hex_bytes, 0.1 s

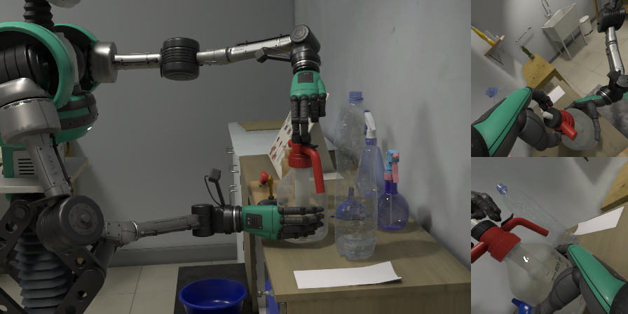R 129 399 1305, 84 0 54, 54 -2 -84, 96, tips 16 -15 121, 21 109 122, 4 108 123, -13 107 122, -28 104 102. L 133 233 1309, 1 100 -1, 11 1 99, 54, tips 15 -13 124, 24 -82 126, 7 -82 125, -10 -41 62, -22 -40 56. Base. Camera 1331, -1 21 98, 100 5 0

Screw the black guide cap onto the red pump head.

8008008008008008000778008008008008008008008008008008008008008008008008008008008008006F580080080080080080080080080080D816803806802813800800800
